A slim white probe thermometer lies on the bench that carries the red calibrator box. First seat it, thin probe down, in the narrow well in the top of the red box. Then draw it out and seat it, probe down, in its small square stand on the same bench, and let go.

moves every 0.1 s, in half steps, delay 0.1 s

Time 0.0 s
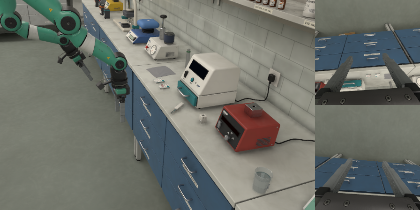C530 R465669520500600500465500594080e423564509 L413668618545588517465500594080e334588589

hold
B500500503
B501499510
B503497520
B504496530
B506495540
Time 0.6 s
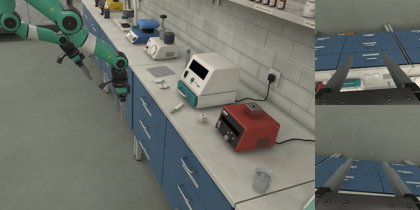C530 R466669523500600500462500593080e424564511 L412668620544588518463500593080e333588588

B507494549
B508492558
B509492565
B510491572
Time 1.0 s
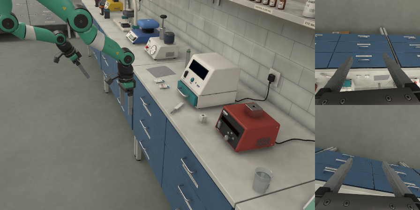C530 R471669537500600500451500587080e431564519 L405668626542588524451500587080e331588584

B511491577
B511490581
B512490584
B512489586
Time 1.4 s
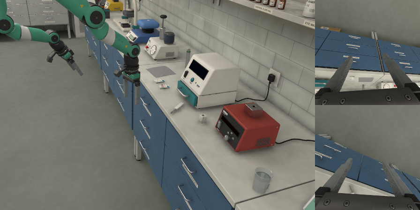C530 R475669560500600500433500574080e440564535 L391668633536588532433500574080e328588576

B512489586
B512490585
B512490583
B511490580
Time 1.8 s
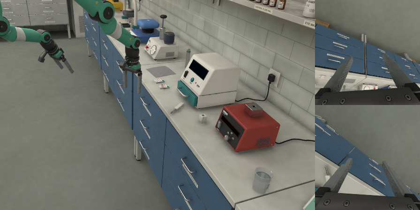C530 R473669587500600500417500556080e445564554 L374668637527588540417500556080e327588567

B510491575
B509492569
B509493562
B508493554
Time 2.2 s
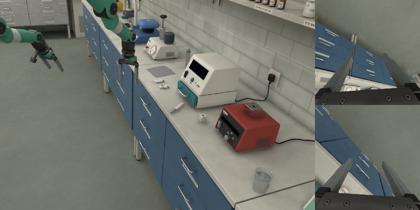C530 R466669611500600500407500537080e446564572 L359668638518588545407500537080e327588559

B506494545
B504495536
B503497526
B502498516
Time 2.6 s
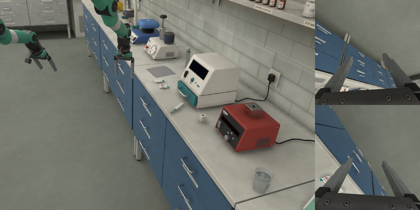C530 R459669624500600500403500524080e444564583 L349668637512588547403500524080e329588554

hold
hold
hold
hold
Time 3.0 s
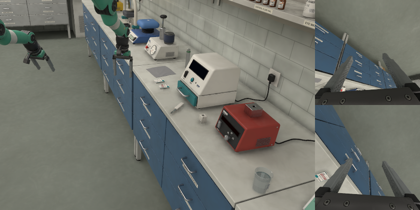C530 R457669627500600500402500521080e444564585 L347668636510588547402500521080e329588553

hold
R500502500 L500502500
R500508500e500508500 L500508500e500508500
R500516500e500518500 L500516500e500518500
R500528500e500528500 L500526500e500528500
R500536500e500536500 L500536500e500538500
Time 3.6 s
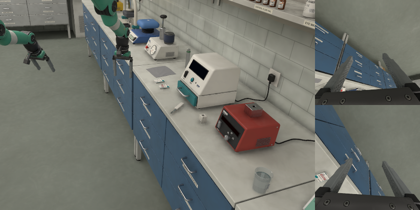C530 R457670626500600500402500521080e444565585 L347669636510588547402500521080e329589554

R500546500e500544500 L500546500e500546500
R501552502e500550500 L500554500e500552500
R501562502e500556500 L500560500e501556502
R501568502e499560498 L500568500e501558504
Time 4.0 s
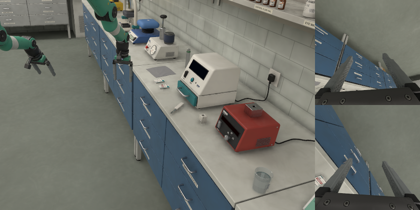C530 R457677626500600500402500521080e444572585 L347676636510588547402500521080e329596554

R501568502e499560498 L500566500e501558504
R501566502e499560498 L500562500e501558502
R501564502e499558498 L500560500e501558502
R501560502e499558498 L500558500e500558500
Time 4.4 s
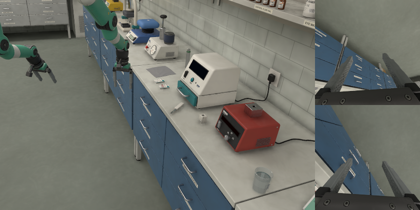C530 R457688626500600501402500521080e444583585 L347687636510588547402500521080e329606554

R501560502e500558500 L500558500e500558500
R501562504e499558498 L500560500e500558500
R501562504e499558498 L500560500e501558502
R501562502e499558498 L500560500e501558502
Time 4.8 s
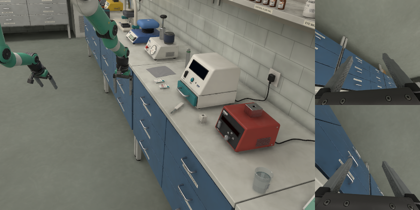C530 R457698626500600501402500521080e444593585 L347697636510588547402500521080e329616554

R501558502e500558500 L500556500e500558500
R501560502e500558500 L500556500e500558500
R501560504e500558500 L500558500e500558500
R501562502e500558500 L500558500e500558500
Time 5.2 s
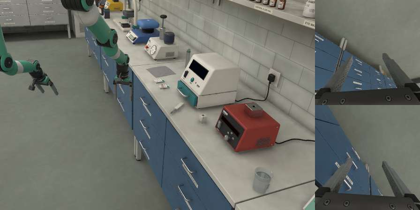C530 R457708626500600501402500521080e444603585 L347707636510588547402500521080e329626554

R501562502e500558500 L500560500e500558500
R501562502e500558500 L500558500e500558500
R501560504e499558498 L500560500e500558500
R501560504e500558500 L500558500e500558500
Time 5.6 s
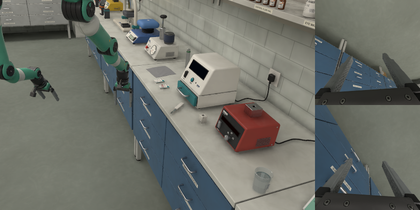C530 R457718626500600501402500521080e444613585 L347717636510588547402500521080e329636554

R501562502e499560498 L500560500e501558502
R501562502e499558498 L500558500e500558500
R501562502e499558498 L500560500e500558500
R501562504e500558500 L500558500e500558500
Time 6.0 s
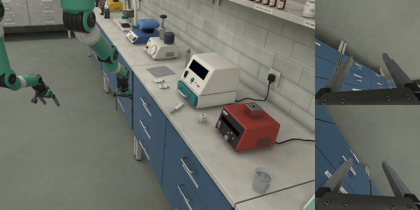C530 R457728626500600501402500521080e444623585 L347727636510588547402500521080e329646554

R501560504e500558500 L500558500e500558500
R501562502e500558500 L500558500e500558500
R501560502e500558500 L500558500e500558500
R501560502e500558500 L500558500e500558500
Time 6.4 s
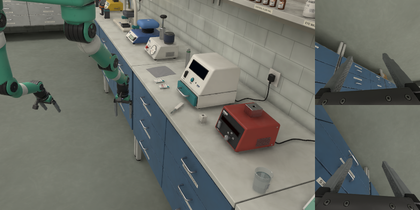C530 R457738626500600501402500521080e444633585 L347737636510588547402500521080e329656554

R501558502e500558500 L500556500e500558500
R501556502e500556500 L500554500e499558498
R501548502e501556502 L499548498e498558494
R501540502e500546500 L499538498e499546496
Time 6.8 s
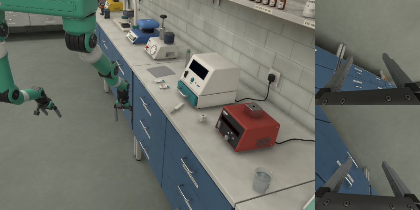C530 R457747626500600501402500521080e444642585 L347747636510588547402500521080e329666554

R501530502e500534500 L500528500e499534496
R500520500e500520500 L500518500e500520500
hold
L500504500
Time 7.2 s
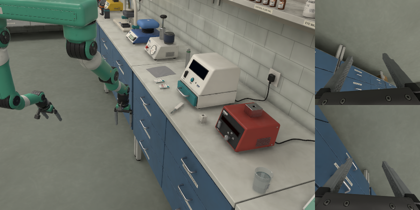C530 R457753627500600500402500521080e444649585 L347752636510588547402500521080e329672553

hold
hold
R503502503502502501500
R513504523520516511500e513528465 L500502500
R525502545542532521475e521548436
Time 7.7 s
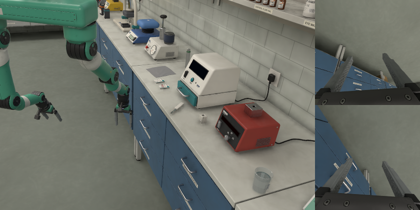C530 R457754627500600501402499522080e444649585 L347753636510588547402500521080e329673553

R534492561562542528500
R534478567574542524500
R528458567580538516500
R521440565583534507500
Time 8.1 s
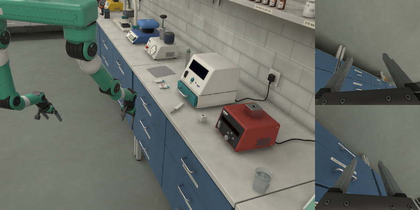C530 R462752637489593535411475539055e446658573 L347753636510588547402500521080e329673553

R516414556585532498500
R512390549586532488500
R513368538582536482500
R517352529579540477500
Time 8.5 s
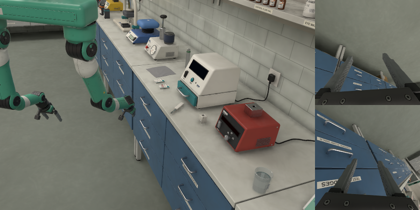C530 R465738646501566575418457538055e439668555 L347753636510588547402500521080e329673553

R526344519572546477500
R537342512567550479500
R549344505562558484500
R560348497559564489500
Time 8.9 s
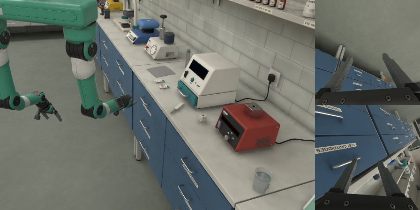C530 R470713650529529591423451540055e430672541 L347753636510588547402500521080e329673553

R571362488553572497500
R578380482549576503500
R580402475545578510500
R578424469542578515500
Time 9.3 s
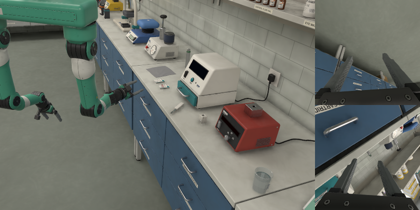C530 R482691648564503577441438552055e429672542 L347753636510588547402500521080e329673553

R572442462538580522500
R569458457535580527500
R561472453530580533500
R558482448527580536500
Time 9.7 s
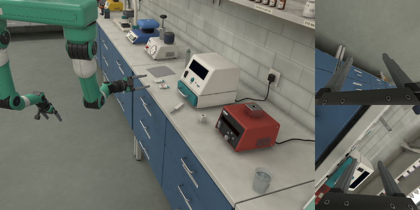C530 R494681642591500541475421556055e429669556 L347753636510588547402500521080e329673553

R555490445526580538500
R552494441524578541500
R553498437523578543500
R554502434522576546500
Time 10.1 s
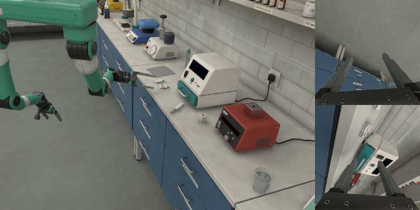C530 R504679632598519498517412544055e432661573 L347753636510588547402500521080e329673553

R559504429523574550500
R559506425525570551500
R564508419528568552500
R567510414528566554500
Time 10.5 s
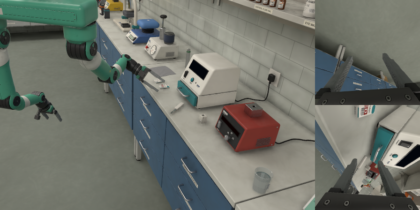C530 R514680620580547464556419517055e442649586 L347753636510588547402500521080e329673553

R569510409533564555500
R569508407537560556500
R565508408540552553500
R560504414541544548500
